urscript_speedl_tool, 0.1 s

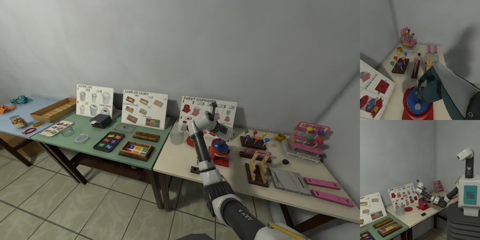R 261 477 515, 24 82 52, 91 0 -42, 3, tips 15 34 124, 16 60 125, 7 45 63, -10 43 55, -22 42 50. Base. Camera 681, 0 59 81, 100 -1 0

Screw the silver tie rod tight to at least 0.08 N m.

speedl(in_tool([0.000, 0.000, 0.000, 0.04, 0.00, -0.05]), a=5)
rq_move(255)
set_thumb([0.000, 0.000, 0.000])
set_index([0.000, 0.000, 0.000])
set_middle([0.000, 0.000, 0.000])
set_ring([0.000, 0.000, 0.000])
set_little([0.000, 0.000, 0.000])
set_base([0.000, 0.000, 0.00])
